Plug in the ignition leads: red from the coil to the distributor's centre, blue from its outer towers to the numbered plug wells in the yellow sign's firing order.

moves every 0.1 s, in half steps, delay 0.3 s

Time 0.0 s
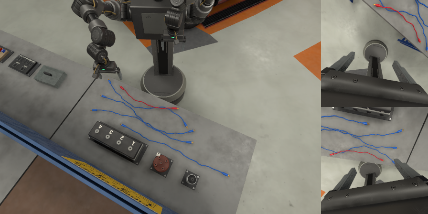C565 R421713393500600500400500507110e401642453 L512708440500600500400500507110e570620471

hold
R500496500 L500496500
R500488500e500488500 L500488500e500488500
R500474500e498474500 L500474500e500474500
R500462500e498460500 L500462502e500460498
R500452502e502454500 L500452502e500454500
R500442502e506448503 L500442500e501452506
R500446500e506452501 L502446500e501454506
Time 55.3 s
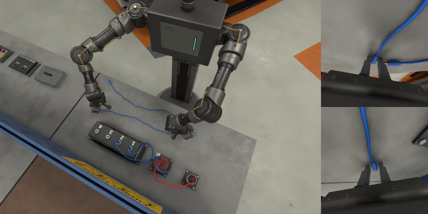C565 R365796378449586499503500400025e384687415 L545796334548587513473500596019e549689329

hold
hold
hold
R506480499498500498500 L494484497
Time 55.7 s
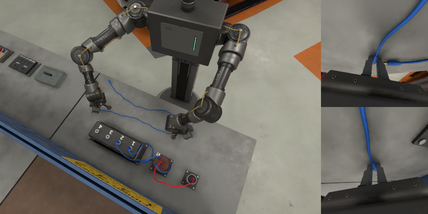C565 R365796378449586499502500400013e385688414 L545796335548587513473500596013e549689329

R513458498499502494500e487464506 L491464496500500502500
R517438495499514484500 L482440489499498508500
R519434495499528471500 L479430482497496516500
R522436492496538463500 L476428473493496527500e559420464
R521446487495542460500 L473434469489496537500
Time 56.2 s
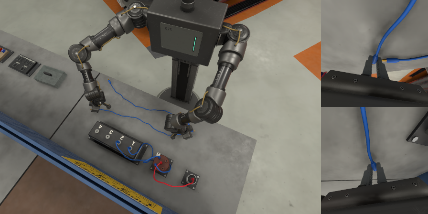C565 R367789377454589500499499400013e382682416 L543790334546588513473500596013e551683327

R519452485493542460500 L472438465486494542500
R517454483489544461500 L470442460486492542500
R518454481484542463500 L471446458486492542500
R518454479482544464500 L471446456486494542500
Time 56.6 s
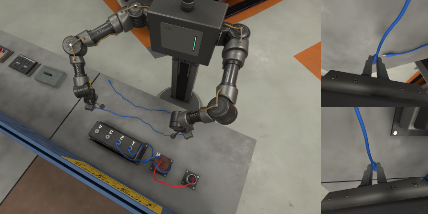C565 R371778375479598506471499404013e379675420 L537776327525597508470500595013e565668320

R516454476480542466500 L472448454484494542500
R517456475477542468500 L470450450484494542500
R517458471475542469500 L469456448484494542500
R520460469473544471500 L465460445482494542500e574500505
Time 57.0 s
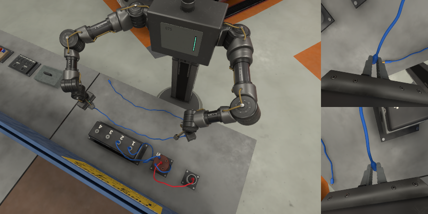C565 R374769371504600496443499418013e376672428 L531765319496600498465500594013e584661318

R520462467470542472500 L465466443482494542500e570506508
R520464465468542476500e487504571 L464468441482494542500
R521468463465542478500 L464474439482494542500
R523472459463542481500 L462482438481494541500
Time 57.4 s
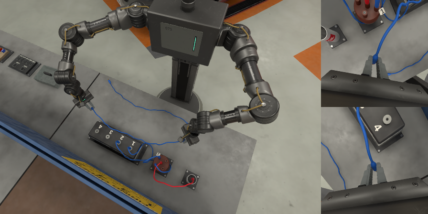C565 R378760364520595474421500438013e372672439 L524757308468594487461500592013e600660319

R526482456462542483500 L462494436481494539500
R527490452462544485500 L461500434481494541500
R523500449461544489500 L459506436481494541500
R519506449459544493500 L454510439479494539500e504574513
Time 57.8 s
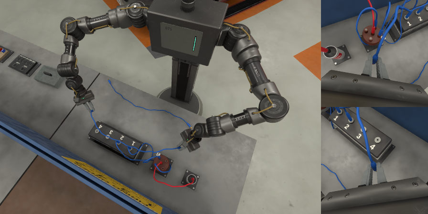C565 R382755356520582446407499464013e371675452 L517753295445579474457500590013e610668321

R513508448458542497500 L448514438482494535500e475566506
R510514445460542497500 L438516438485494530500e457566504
R503520436469534501500 L436520448491496519500e439554499
R503524427480524500500 L438522459e432538496
